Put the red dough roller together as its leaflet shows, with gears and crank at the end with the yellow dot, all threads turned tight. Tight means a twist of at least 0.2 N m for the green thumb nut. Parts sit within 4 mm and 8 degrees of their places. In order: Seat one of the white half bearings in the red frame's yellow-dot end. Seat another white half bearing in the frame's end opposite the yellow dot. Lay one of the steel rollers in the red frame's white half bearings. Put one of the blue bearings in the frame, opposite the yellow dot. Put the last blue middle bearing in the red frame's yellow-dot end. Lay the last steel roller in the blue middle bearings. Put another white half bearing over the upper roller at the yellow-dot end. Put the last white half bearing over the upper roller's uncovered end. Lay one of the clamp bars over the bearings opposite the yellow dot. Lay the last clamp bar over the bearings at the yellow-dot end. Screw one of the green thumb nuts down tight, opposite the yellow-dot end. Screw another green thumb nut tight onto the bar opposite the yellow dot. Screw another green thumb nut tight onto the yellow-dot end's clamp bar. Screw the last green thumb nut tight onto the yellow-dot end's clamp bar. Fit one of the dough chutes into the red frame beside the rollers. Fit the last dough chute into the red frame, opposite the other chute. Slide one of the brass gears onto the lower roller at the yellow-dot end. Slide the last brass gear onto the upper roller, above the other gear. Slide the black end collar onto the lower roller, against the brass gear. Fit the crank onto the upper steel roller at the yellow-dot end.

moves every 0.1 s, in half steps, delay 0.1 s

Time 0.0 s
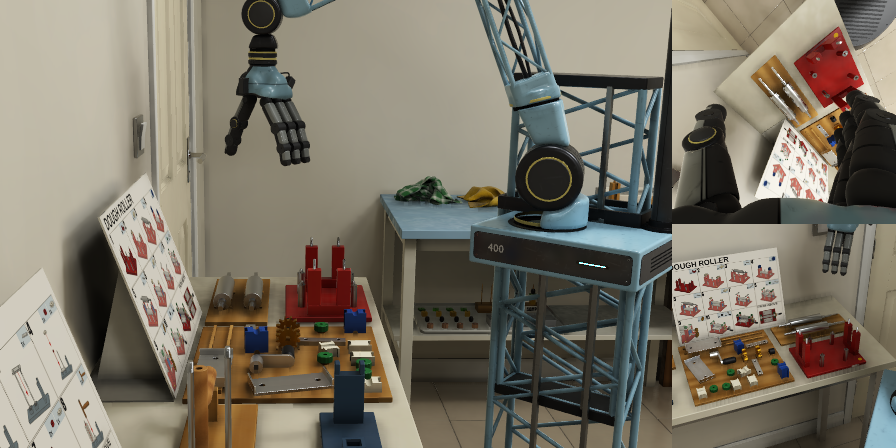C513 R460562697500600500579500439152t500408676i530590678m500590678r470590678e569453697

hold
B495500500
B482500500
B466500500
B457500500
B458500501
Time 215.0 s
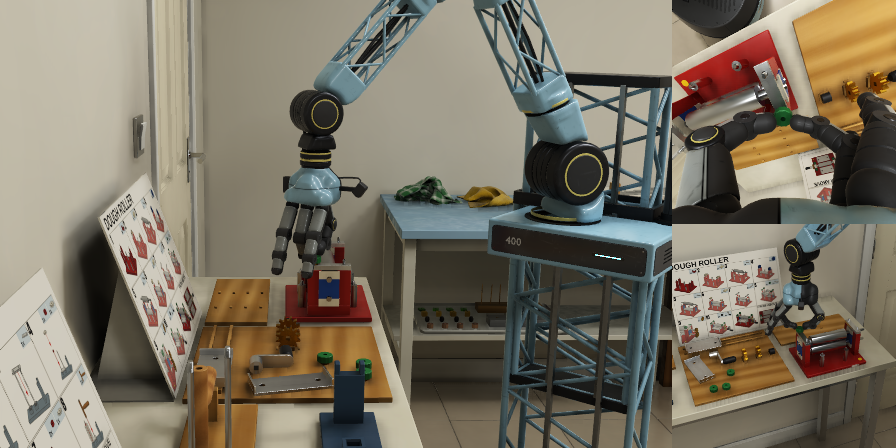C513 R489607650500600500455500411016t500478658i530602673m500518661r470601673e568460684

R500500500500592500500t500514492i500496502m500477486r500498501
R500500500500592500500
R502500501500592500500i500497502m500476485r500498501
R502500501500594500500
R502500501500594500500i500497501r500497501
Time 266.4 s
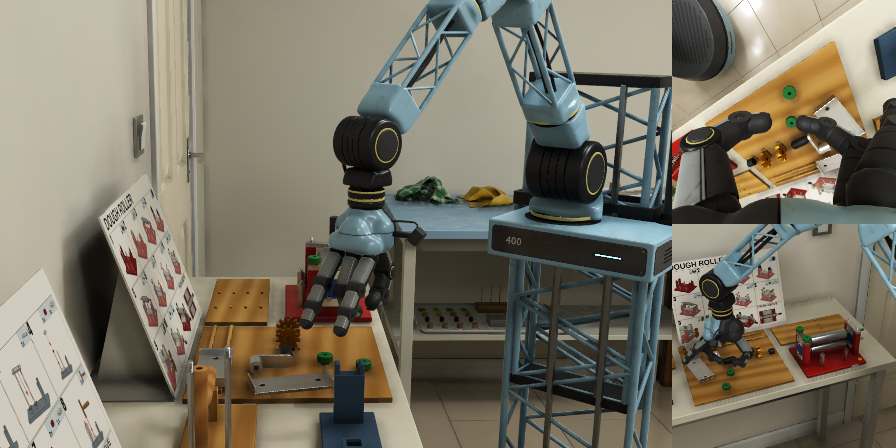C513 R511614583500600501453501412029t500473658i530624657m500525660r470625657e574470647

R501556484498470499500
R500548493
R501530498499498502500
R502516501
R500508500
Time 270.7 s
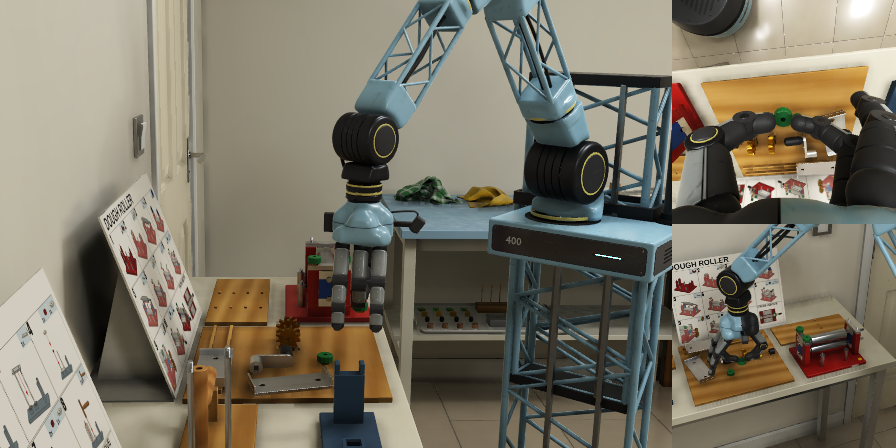C513 R510612597500600500495500400018t500478658i530595676m500519661r470594676e571465659

R492476595501446498500
R492476592501446498500
R492476592500446500500
R492476592500446500500
R492478592501446498500
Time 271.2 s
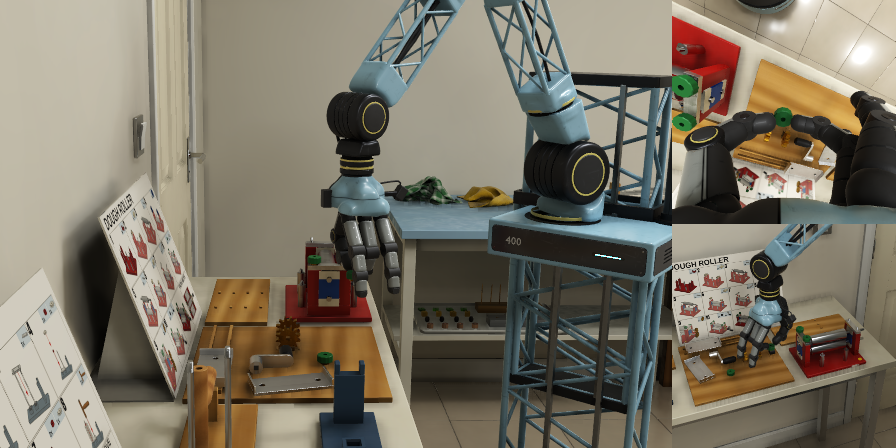C513 R508605621500600499544499410018t500478658i530595676m500519661r470594676e574458677

R492478592503446500500
R492476592502446501500
R494476593500446500500
R492476592501446498500
R490476591501446498500
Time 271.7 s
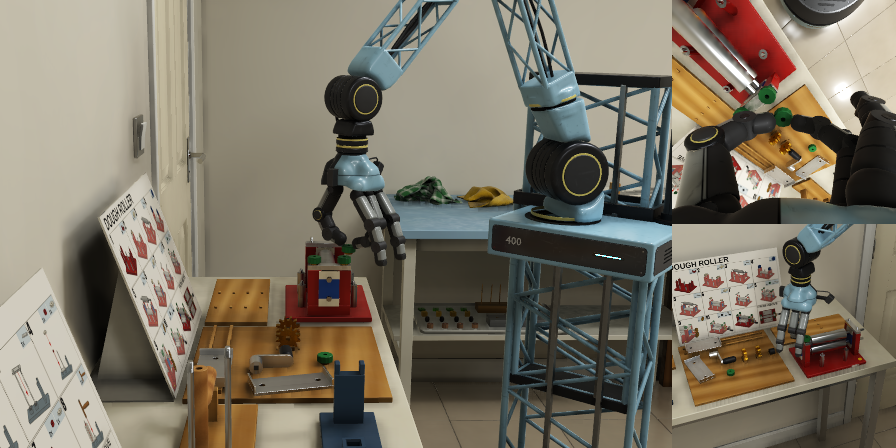C513 R506599643500600500579500438018t500478658i530595676m500519661r470594676e581453691

R490476591502446501500
R492476592502446501500
R494478593500446500500
R493478588500450500500
R495484560502466501500
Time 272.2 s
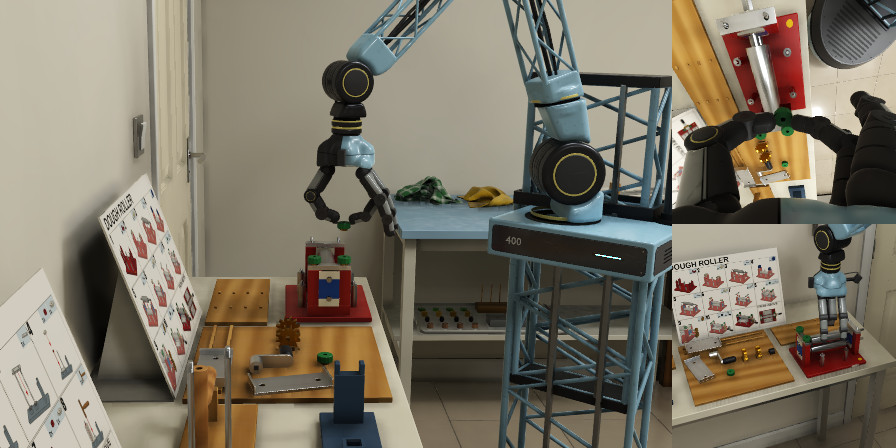C513 R503593670500600499599500488018t500478658i530595676m500519661r470594676e588450700

R497492529503484500500
R498498510503494500500
R498498510500496500500
R499498512500494500500
R499498512
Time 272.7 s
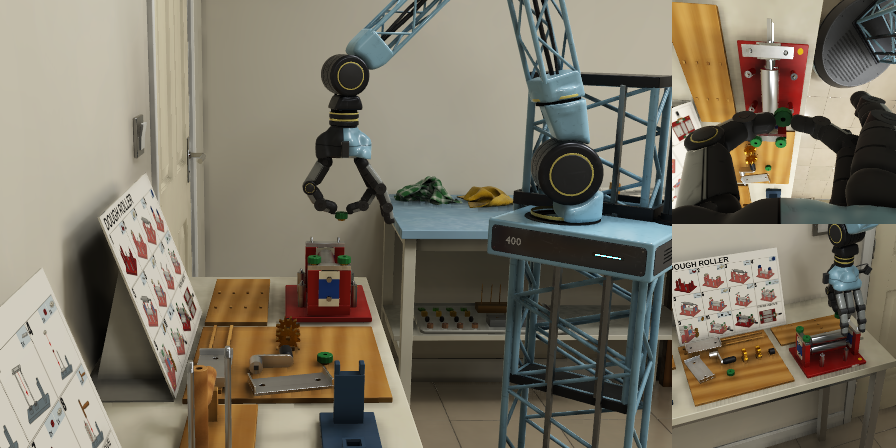C513 R502590679500600500600500506018t500478658i530595676m500519661r470594676e591449703

R499498512502494501500
R499496512500494500500
R502498511500494500500
R499500512501496498500e497502518
R499500512501494498500e495502528
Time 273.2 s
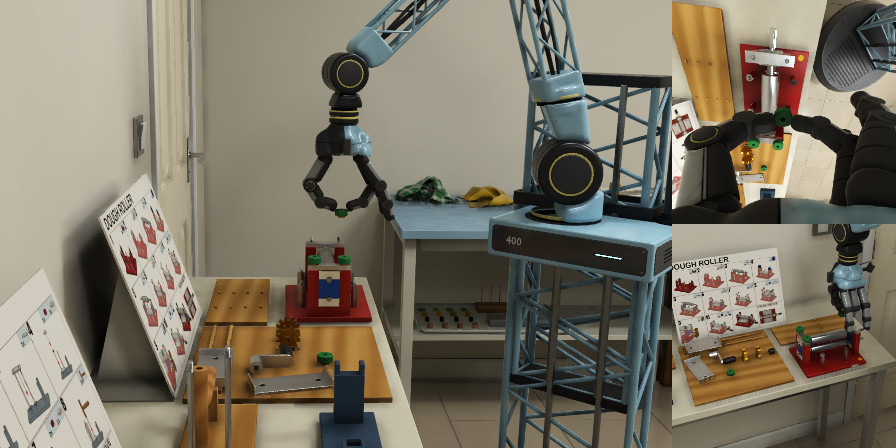C513 R502590682500600500599500511018t500478658i530595676m500519661r470594676e591449703

R498496513500494500500e497502532
R496496512500494500500e499500529
R499498512500494500500e498502528
R499498512500494500500e498502528
R499496512500494500500e498502530
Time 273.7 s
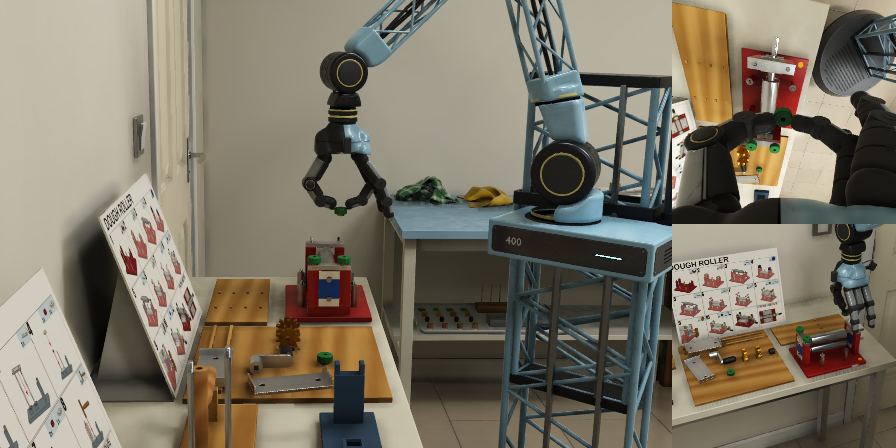C513 R502589685500600500599500517018t500478658i530595676m500519661r470594676e590450711

R500500514500494500500e498504535
R497506522500494500500e495506543
R497508529500492500500e493508549
R498508530500490500500e492510553
R499508529500490500500e492510553
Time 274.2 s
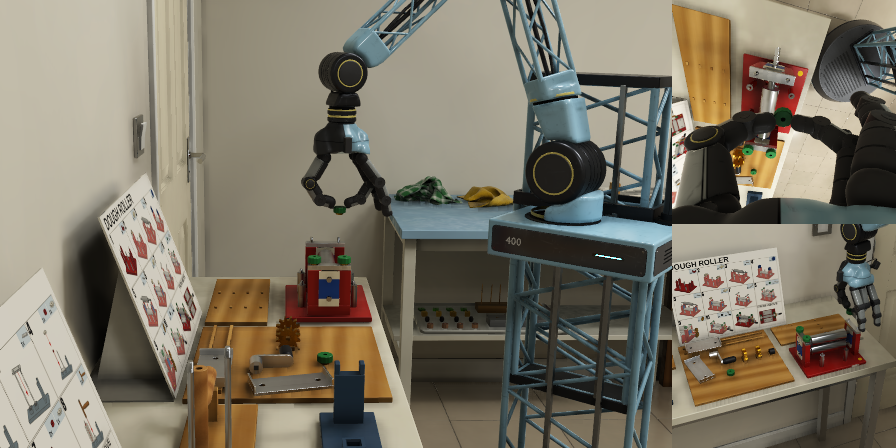C513 R501590690500600500597500523018t500478658i530595676m500519661r470594676e589451721

R498522528500492500500e486514549
R498542528500492500500e473518542
R500554522500494500500e465518532
R499548512500496500500e468514522
R500532503
